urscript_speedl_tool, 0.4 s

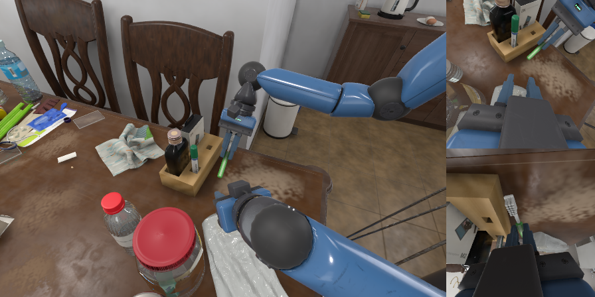R 29 483 445, -26 85 -46, 96 16 -25, 13. L 25 430 269, -25 69 68, 94 -1 35, 30. Base. Camera 558, 2 72 69, 100 -3 0

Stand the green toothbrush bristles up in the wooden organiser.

speedl(in_tool([-0.030, -0.015, -0.106, 0.32, 0.58, -0.99]), a=5) # right
rq_move(255) # right
speedl(in_tool([0.000, 0.000, 0.000, 0.00, 0.00, 0.00]), a=5) # left
rq_move(175) # left
set_base([0.000, 0.000, 0.000])
